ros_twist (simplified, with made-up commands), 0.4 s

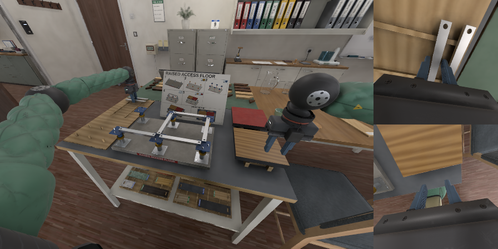R 499 -220 123, 0 0 -100, -3 -100 0, 42. L 961 623 7, 0 0 -100, 100 -3 0, 27. Base. Camera 147 19 451, 78 17 -60, 21 -98 0

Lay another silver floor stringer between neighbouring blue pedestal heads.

right_twist: {linear: {x: 0.000, y: 0.000, z: 0.000}, angular: {x: 0.00, y: 0.00, z: 0.00}}
right_gripper: {position: 0.042}
left_twist: {linear: {x: -0.001, y: 0.001, z: 0.004}, angular: {x: 0.00, y: 0.00, z: 0.00}}
left_gripper: {position: 0.007}
cmd_vel: {linear: {x: 0.000, y: 0.000}, angular: {z: 0.000}}
